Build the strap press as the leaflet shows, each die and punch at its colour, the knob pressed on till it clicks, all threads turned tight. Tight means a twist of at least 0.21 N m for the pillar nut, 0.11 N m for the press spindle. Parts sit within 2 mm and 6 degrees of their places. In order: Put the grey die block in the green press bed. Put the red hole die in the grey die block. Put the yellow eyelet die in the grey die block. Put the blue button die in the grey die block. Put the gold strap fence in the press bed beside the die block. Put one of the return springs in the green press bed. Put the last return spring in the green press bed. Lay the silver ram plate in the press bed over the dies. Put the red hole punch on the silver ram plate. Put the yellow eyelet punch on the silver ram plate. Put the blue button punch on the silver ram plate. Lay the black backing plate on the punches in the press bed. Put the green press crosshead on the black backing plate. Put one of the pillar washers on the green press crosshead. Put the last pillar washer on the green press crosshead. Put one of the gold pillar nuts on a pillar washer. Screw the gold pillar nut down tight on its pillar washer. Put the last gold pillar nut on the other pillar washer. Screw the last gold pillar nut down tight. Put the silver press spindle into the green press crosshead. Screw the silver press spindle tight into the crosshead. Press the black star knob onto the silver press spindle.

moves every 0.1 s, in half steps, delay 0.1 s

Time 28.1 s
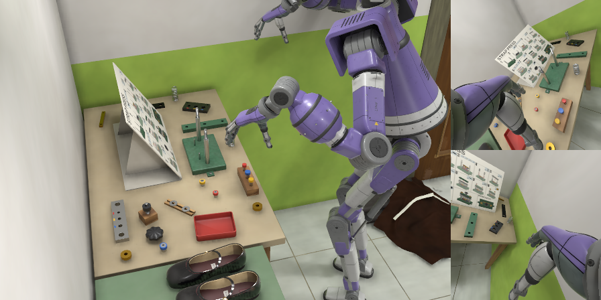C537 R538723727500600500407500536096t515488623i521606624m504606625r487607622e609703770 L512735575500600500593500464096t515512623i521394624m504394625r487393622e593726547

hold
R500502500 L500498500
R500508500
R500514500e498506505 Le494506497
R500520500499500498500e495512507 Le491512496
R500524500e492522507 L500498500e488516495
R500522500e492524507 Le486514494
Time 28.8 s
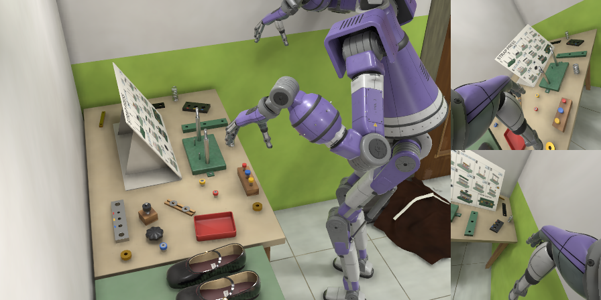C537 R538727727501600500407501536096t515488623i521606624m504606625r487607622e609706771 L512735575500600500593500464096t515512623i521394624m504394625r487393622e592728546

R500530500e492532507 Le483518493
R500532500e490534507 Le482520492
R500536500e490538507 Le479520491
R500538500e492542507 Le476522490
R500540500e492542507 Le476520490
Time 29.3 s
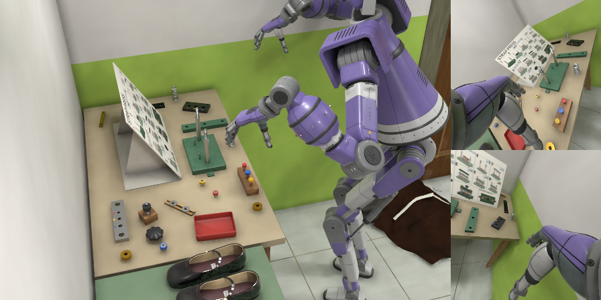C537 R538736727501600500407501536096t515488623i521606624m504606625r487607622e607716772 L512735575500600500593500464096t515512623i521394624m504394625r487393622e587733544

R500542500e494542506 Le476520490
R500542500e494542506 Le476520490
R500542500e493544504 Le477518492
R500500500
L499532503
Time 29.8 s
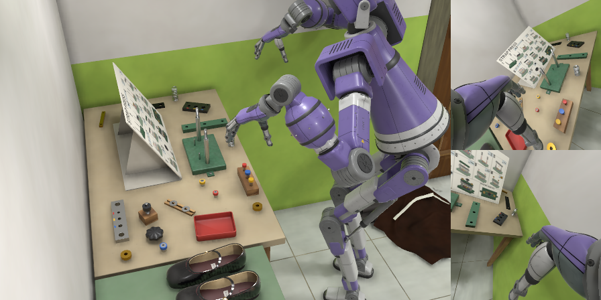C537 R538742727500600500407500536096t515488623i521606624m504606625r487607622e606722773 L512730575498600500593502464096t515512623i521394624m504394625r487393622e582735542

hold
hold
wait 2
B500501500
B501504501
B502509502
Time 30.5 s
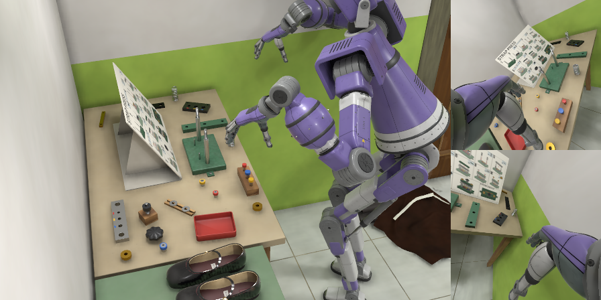C537 R538743727501600500407501536096t515488623i521606624m504606625r487607622e606722773 L512734575500600500593500464096t515512623i521394624m504394625r487393622e583736543

B503514503
B503519503
B504523504
B505526505
B506529506
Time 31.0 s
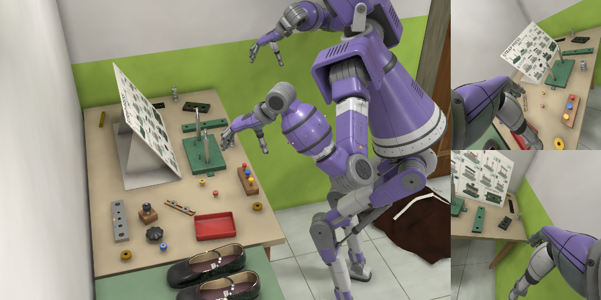C537 R531743717501600500406501535096t515488623i521606624m504606625r487607622e598722764 L508734564500600500594500465096t515512623i521394624m504394625r487393622e579736533

B506532507
B506535507
R499500498 B507536507
B507538507
B507538508
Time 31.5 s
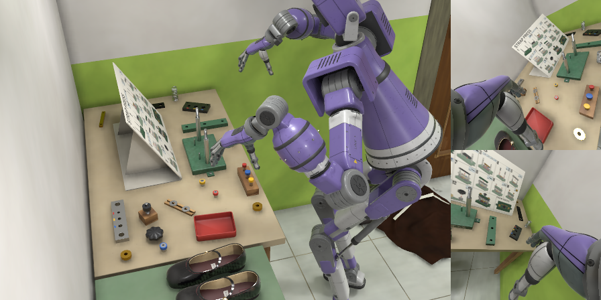C537 R519743698501600500405501532096t515488623i521606624m504606625r487607622e585722747 L500734545500600500595500468096t515512623i521394624m504394625r487393622e572736516

B507539508
B507538508
B507536507
B507536507
B506533506
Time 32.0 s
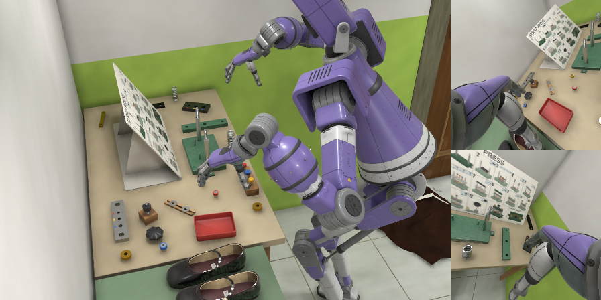C537 R508743680501600500405501530096t515488623i521606624m504606625r487607622e574722732 L493734526500600500595500470096t515512623i521394624m504394625r487393622e566736500

B506531506
B505527505
B504523505
B504519504
B503515503
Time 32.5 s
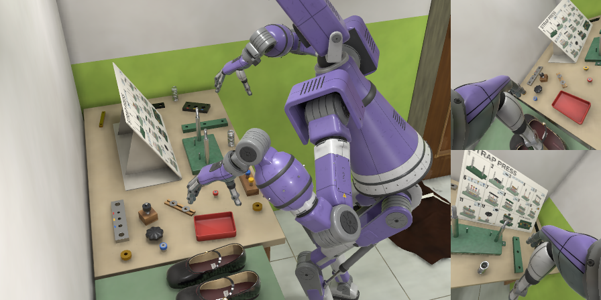C537 R500743664501600500404501528096t515488623i521606624m504606625r487607622e564722717 L488734511500600500596500472096t515512623i521394624m504394625r487393622e561736485

B502511502
B501507501
hold
hold
hold
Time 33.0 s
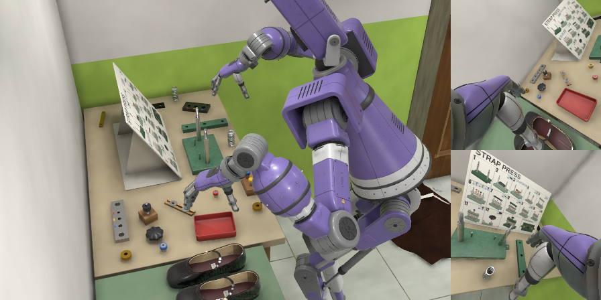C537 R498743660501600500404501527096t515488623i521606624m504606625r487607622e561722712 L486734506500600500596500472096t515512623i521394624m504394625r487393622e560736480

hold
hold
hold
R501502497497500499500
R501506490492500498500
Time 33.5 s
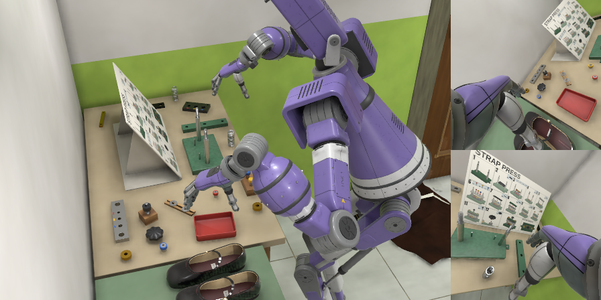C537 R498744660501600499404501527096t515488623i521606624m504606625r487607622e561722712 L486734507500600500596500472096t515512623i521394624m504394625r487393622e560736480

R500510479484502495500
R502514470475502491500e502504499
R503516460467502488500e505502502
R507514451458506486500e507506501
R509512441449510482500e506510499
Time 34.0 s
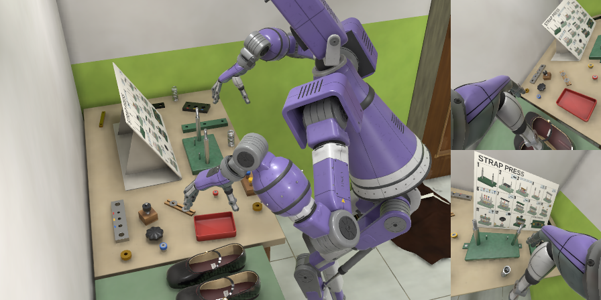C537 R498747652508597478405514527096t515488623i521606624m504606625r487607622e562723712 L486734507500600500596500472096t515512623i521394624m504394625r487393622e560736480

R511506435442512477500e508512498
R509498429433516473500e511516499
R508484425426522467500e511514499
R502470428420528461500e511514499
R495454437415534455500e512514498
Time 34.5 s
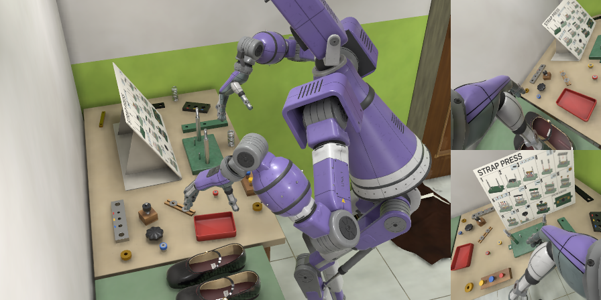C537 R501743629521557421420557520096t515488623i521606624m504606625r487607622e564727711 L486734507500600500596500472096t515512623i521394624m504394625r487393622e560736480

R483440448410538446500e515518499
R466426466403544439500e514518497
R448418487400550433500e513518495
R429418511396552424500e513520495
R409426538391554416500e510520493
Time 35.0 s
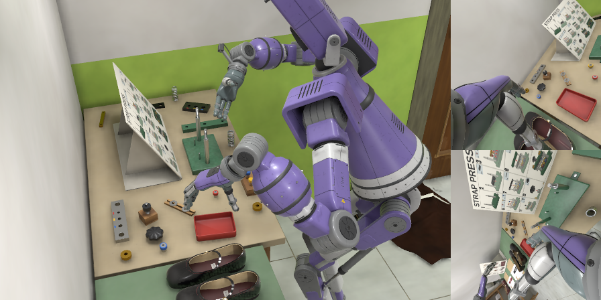C537 R489720621487468406466590474096t515488623i521606624m504606625r487607622e567732710 L486734507500600500596500472096t515512623i521394624m504394625r487393622e560736480

R394448569387554409500e510520493
R388478596387554404500e511522492
R384508622382556400500e511522492
R386518639385556410500e500508496
R389520653391558420500e488490502
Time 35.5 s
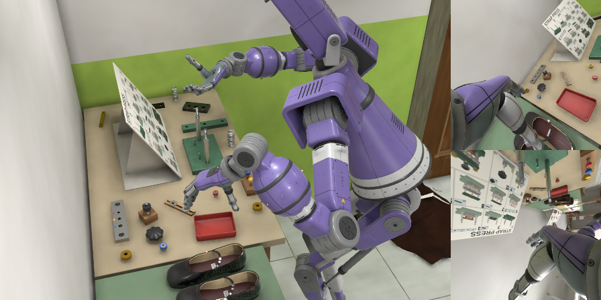C537 R456714652413452488494534406096t515488623i521606624m504606625r487607622e568736708 L486734507500600500596500472096t515512623i521394624m504394625r487393622e560736480

R405526656399558430500
R425544656399560431500
R452560642402558437500
R474572630403558439500
R496578607410556442500
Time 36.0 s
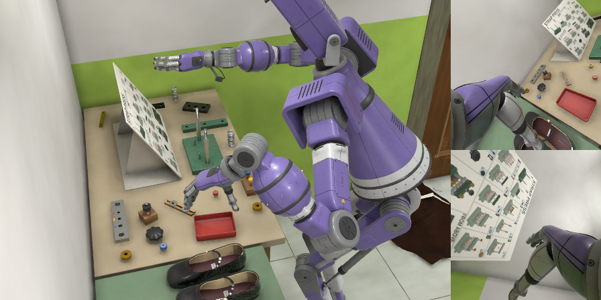C537 R440730693417530548444465425096t515488623i521606624m504606625r487607622e564730710 L486734507500600500596500472096t515512623i521394624m504394625r487393622e560736480

R512578586416556445500
R525574564422552449500e486480503
R536566546426550451500e487476505
R539538538439546458500e489470506
R540510535449542464500e488464507
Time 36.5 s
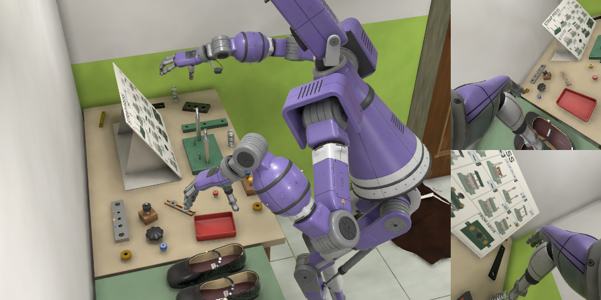C537 R448750709467588532406468489096t515488623i521606624m504606625r487607622e560724711 L486734507500600500596500472096t515512623i521394624m504394625r487393622e560736480

R538492529459536470500e490464507
R536488521465530473500e492468507
R533484514472526477500e494470506
R529484507476520481500e496474505
R522488504481514485500e497482504
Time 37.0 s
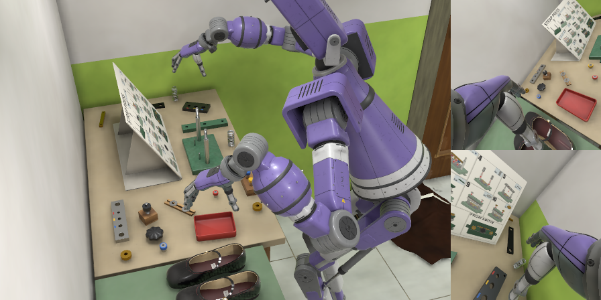C537 R459747713494600507403493522096t515488623i521606624m504606625r487607622e559716713 L486734507500600500596500472096t515512623i521394624m504394625r487393622e560736480

R517490502485510490500e496488502
R510494501492508493500e498492501
R504496500
hold
hold
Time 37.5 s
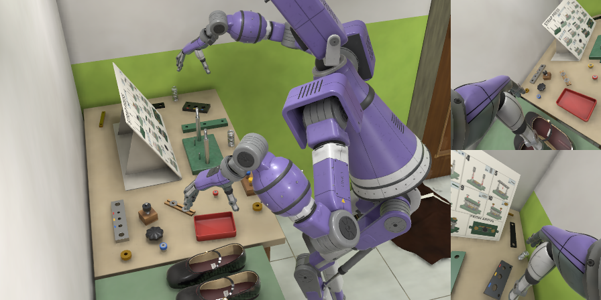C537 R462746713500600500404500528096t515488623i521606624m504606625r487607622e558714713 L486734507500600500596500472096t515512623i521394624m504394625r487393622e560736480

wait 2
Rr500496501
Ri501500500m501500500r500476499
Ri502500500m502500500r501442481
Ri502500500r502440455
Rr503461449
hold
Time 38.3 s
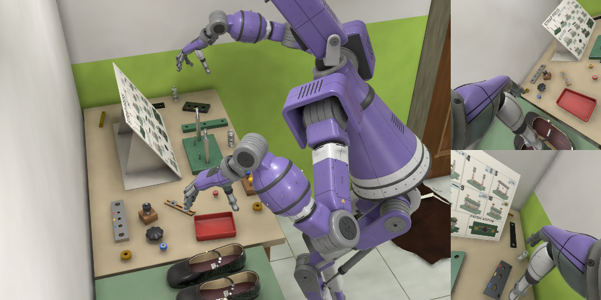C537 R462746713500600500404500528096t515488623i523606624m506606625r489543591e558714713 L486734507500600500596500472096t515512623i521394624m504394625r487393622e560736480

Rr501499485
hold
R500502500500504500500t500504501i501493501m500496500r500501497
R500506500500514500500t500509501i501487501m500490500
R500510500500524500500t500511501i500486501m500488500
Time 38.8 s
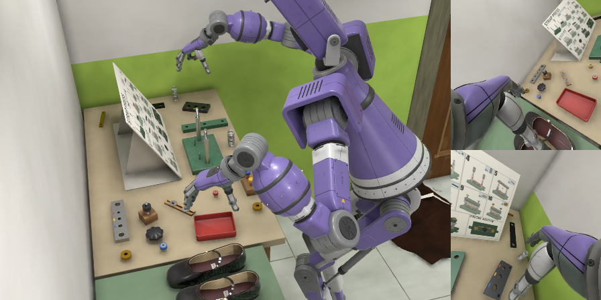C537 R462746713500600500405500530096t515490624i524601625m506604625r490540567e558714713 L486734507500600500596500472096t515512623i521394624m504394625r487393622e560736480

R500512500500530500500t500512500i500495500m500488500
R500514500500536500500t500505500i500496500m500495500
R500516500500538500500t500505500m500495500
R500518500500538500500t500506501i500496500
R500518500500536500500t500502500i500500499m500499500
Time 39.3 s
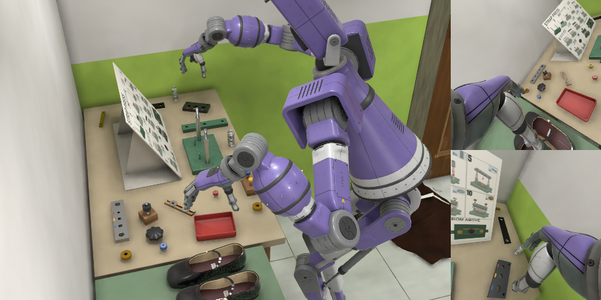C537 R462750713500600500418500557073t515503624i524590625m506591625r490540566e555716711 L486734506500600500596500472096t515512623i521394624m504394625r487393622e560736480

R500518500499536498500i499500500m500499500
R500518500499538498500i500501500
R500518500502536499500
R500520500502536499500
R500520500500536500500e475504484
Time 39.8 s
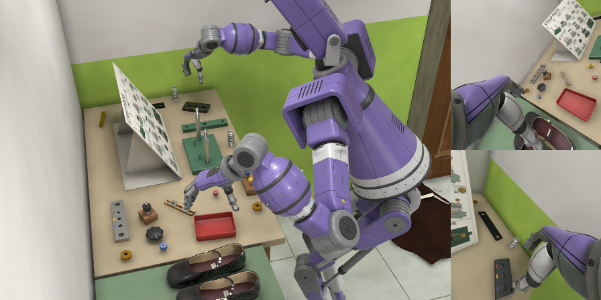C537 R462755713500600500442500582070t515504624i524590625m506589625r490540566e549719707 L486734507500600500596500472096t515512623i521394624m504394625r487393622e560736480

R499520498500536500500
R500520500500538500500
R500524500500538500500
R500524500502536499500
R500524500502536499500
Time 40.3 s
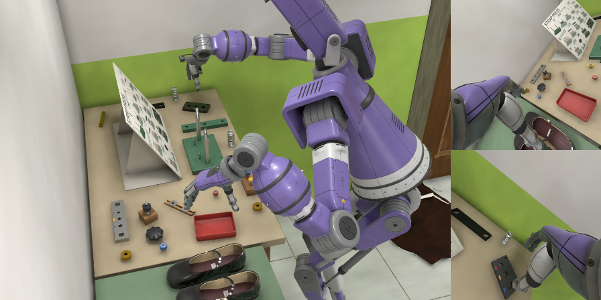C537 R462761713500600500474500597070t515504624i524590625m506589625r490540566e542722702 L486734507500600500596500472096t515512623i521394624m504394625r487393622e560736480

R500526500500536500500
R500528500500538500500
R502532499500536500500
R502538499500536500500
R500544500502532499500
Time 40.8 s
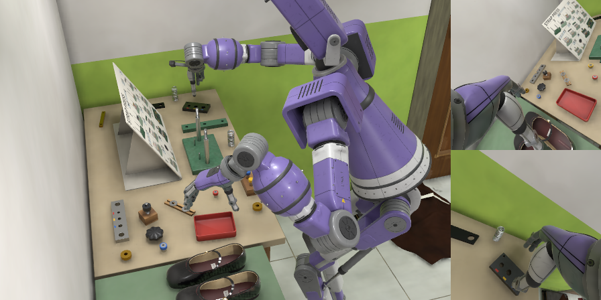C537 R462767713500600499504501600070t515504624i524590625m506589625r490540566e536724696 L486734507500600500596500472096t515512623i521394624m504394625r487393622e560736480

R499544498502524499500
R499536498500514500500
R500520500
R501504502500502500500
R500500500
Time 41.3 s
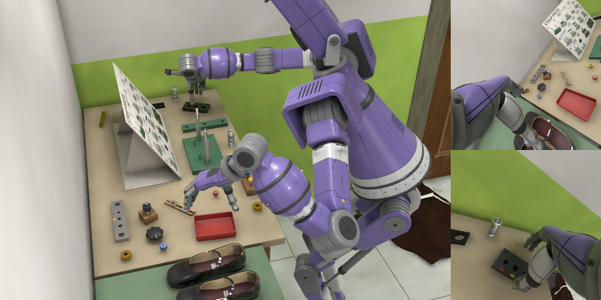C537 R462777713500600500524500597070t515504624i524590625m506589625r490540566e532727689 L486734507500600500596500472096t515512623i521394624m504394625r487393622e560736480

hold
hold
R500520500
R501540502e499508494
R502542499
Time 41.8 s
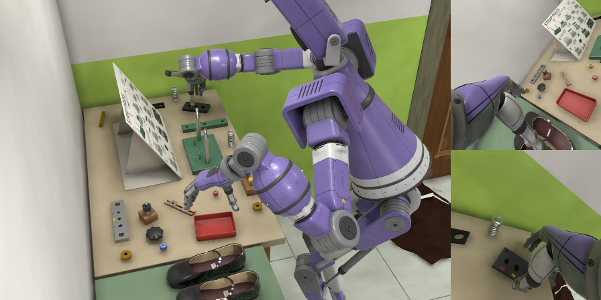C537 R462779713500600500524500597070t515504624i524590625m506589625r490540566e532728689 L486734506500600500596500472096t515512623i521394624m504394625r487393622e560736480

R500530500t500503500i500497500m500497500
R500524500t500506500i500495500m500495500
R500520500i500495500
R500512500t500505500i500495500m501495500
Rt500505500i500495500m501495500
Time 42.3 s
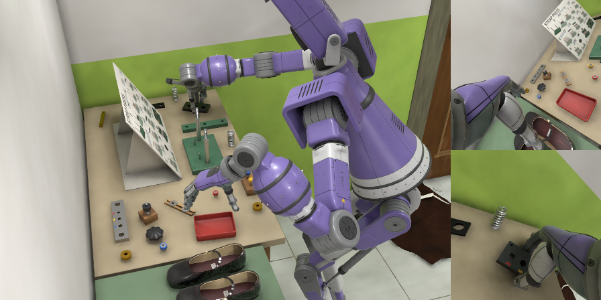C537 R462787713500600500524500597059t515510624i524584625m506584625r490540566e531730686 L486734507500600500596500472096t515512623i521394624m504394625r487393622e560736480

R500500500t500505500i500495500m500495500
Ri500495500m500495500
Rt499504500i500495500m500495500
Rt499499500i500495500m500495500
Rt500503500i500499500m500499500
Rt501511499i500496500m500496499r500500498
Rt501520497i499493499m500493498r500500497
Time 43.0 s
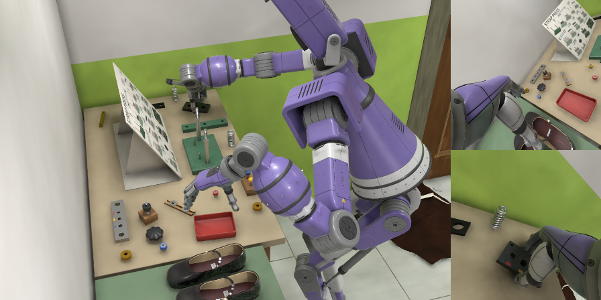C537 R462787714500600500524500597050t515513624i524578625m506578626r490540566e531730687 L486734507500600500596500472096t515512623i521394624m504394625r487393622e560736480

Rt501521496i499491498m499491497
Rt501522496i499489498m499489497r500500497
R500488500r500500497
R502472499
R502454495501494502500r500500497
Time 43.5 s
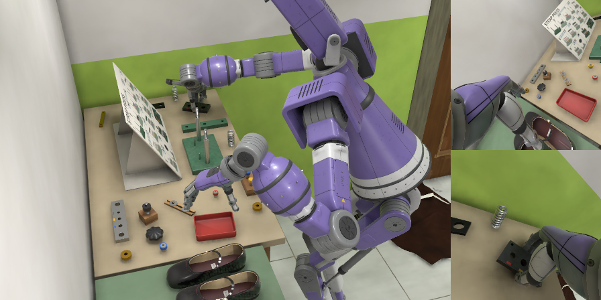C537 R462787713500600499524500597047t515515624i524577625m506577625r490540562e531730687 L486734507500600500596500472096t515512623i521394624m504394625r487393622e560736480

R505442484500484500500
R510432472500474500500
R512428464500466500500r500501498
R514426458500462500500e528480539
R514426454499462498500e523474535
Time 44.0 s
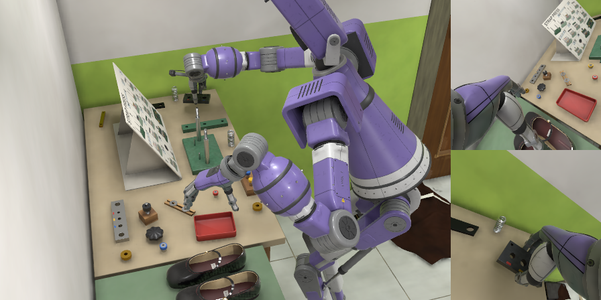C537 R464772708500600500506500600047t515515624i524577625m506577625r490541559e537728695 L486734507500600500596500472096t515512623i521394624m504394625r487393622e560736480

R512424450499462498500r500501498e517474527
R511426449499462498500e513476520
R510426447500460500500e509474518
R510428447498462501500e505474513
R510426442497462499500e500472509
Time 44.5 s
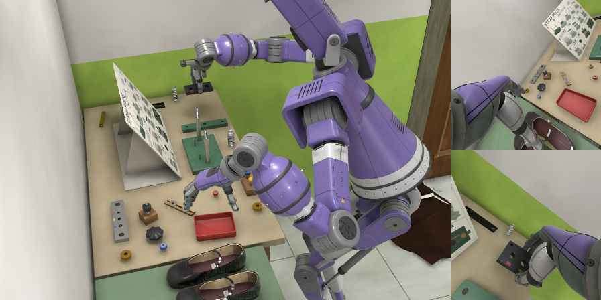C537 R467754695500600501471499596047t515515624i524577625m506577625r490542556e542721701 L486734507500600500596500472096t515512623i521394624m504394625r487393622e560736480

R510428438499462498500e497454511
R508432434500462500500e495436512
R507432433500462500500e494426510
R506434426497462499500e490422503
R505440420497462499500e489424497
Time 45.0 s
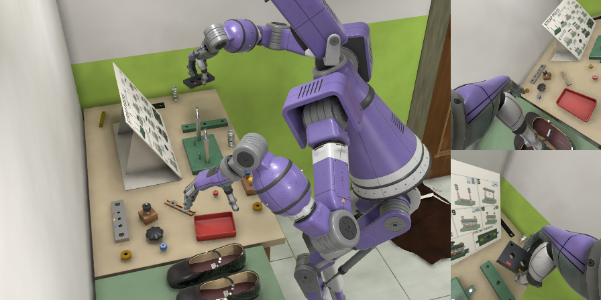C537 R469734676500600501437499577047t515515624i524577625m506577625r490542556e540704704 L486734507500600500596500472096t515512623i521394624m504394625r487393622e560736480

R503442412497462499500e482444487
R501452409500462500500e471466475
R496472404500462500500e464484467
R495488398498462501500e462494464
R494512408497464499500e470504470
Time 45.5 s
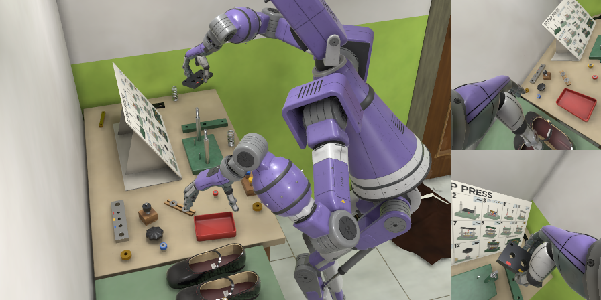C537 R469723652500600500414500550047t515515624i524577625m506577625r490542556e533695698 L486734507500600500596500472096t515512623i521394624m504394625r487393622e560736480

R494532421499462498500
R496548441500462500500
R501556459498462501500
R502554474498462501500
R505550484498464501500e517544514
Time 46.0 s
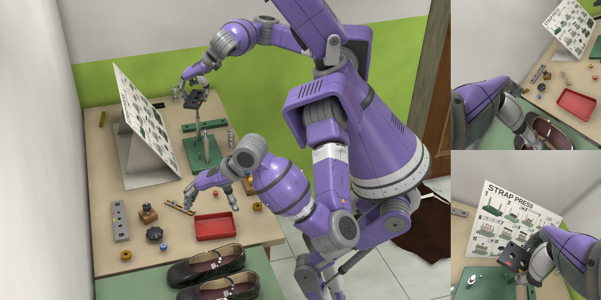C537 R468735635501600500402501517047t515515624i524577625m506577625r490542556e530703695 L486734507500600500596500472096t515512623i521394624m504394625r487393622e560736480

R506546490500462500500e521542518
R508540493500462500500e522528520
R508538498500464500500e526522522
R509536500498466501500e524520519
R507546501498476501500e521522514
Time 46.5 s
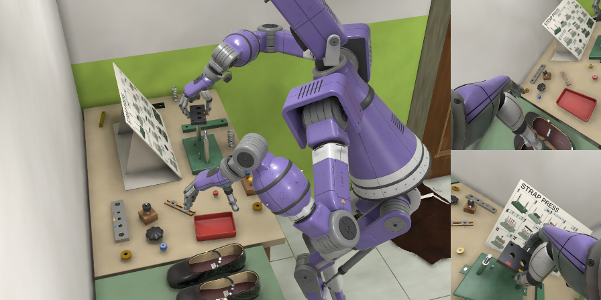C537 R470746633501600501401501486047t515515624i524577625m506577625r490542556e535710699 L486734507500600500596500472096t515512623i521394624m504394625r487393622e560736480

R504562500500488500500e514530506
R502580499e511540499
R500594500e512546496
R500580500e512540496
R502554499e506526494
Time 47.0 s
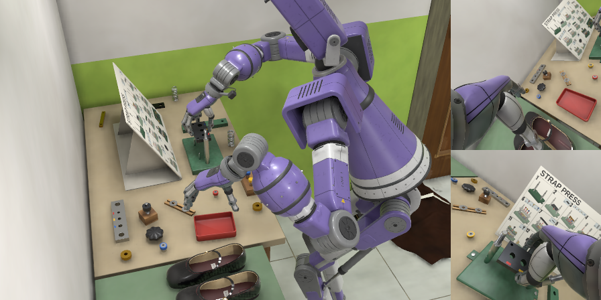C537 R471767633501600500403501475047t515515624i524577625m506577625r490542556e539721700 L486734507500600500596500472096t515512623i521394624m504394625r487393622e560736480

R502528499
hold
hold
hold
hold
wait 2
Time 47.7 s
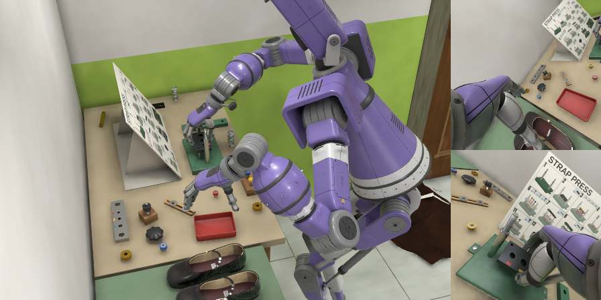C537 R471773633500600500403500475047t515515624i524577625m506577625r490542556e540723699 L486734507500600500596500472096t515512623i521394624m504394625r487393622e560736480

R501500502499500498500
R501504502
R501508502
R500508500500502500500
hold
R497500499
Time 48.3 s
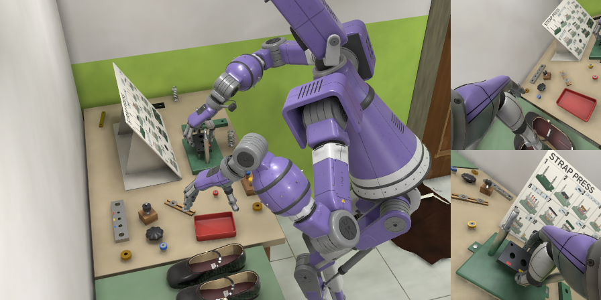C537 R471775633501600500403501476047t515515624i524577625m506577625r490542556e540724699 L486734507500600500596500472096t515512623i521394624m504394625r487393622e560736480

R500498500
R502498499
R503498501
R501498502
R499498503
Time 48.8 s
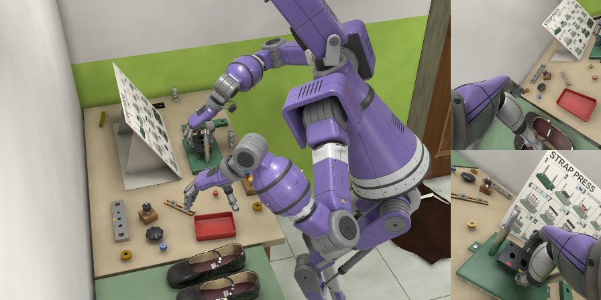C537 R471775633501600500403501476047t515515624i524577625m506577625r490542556e540724699 L486734507500600500596500472096t515512623i521394624m504394625r487393622e560736480

hold
R498498501
R500500500
hold
hold
hold
